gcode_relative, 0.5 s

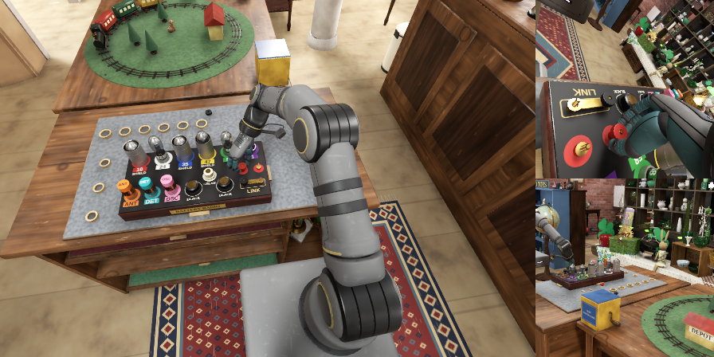R 492 155 85, 0 0 -100, -55 84 -1, 20, tips 12 21 105, 18 54 106, 3 53 106. Base. Head -9 56. Camera 10 149 725, 55 -8 -83, -15 -99 0

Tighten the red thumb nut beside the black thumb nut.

G91 G1 X0.7 Y1.1 Z0.6 A0.1 B0.0 C-56.1 S3.9
M100 (thumb) 0.3 4.7 -1.7
M100 (index) 0.0 -3.6 -1.3
M100 (middle) 0.4 -3.4 -1.9
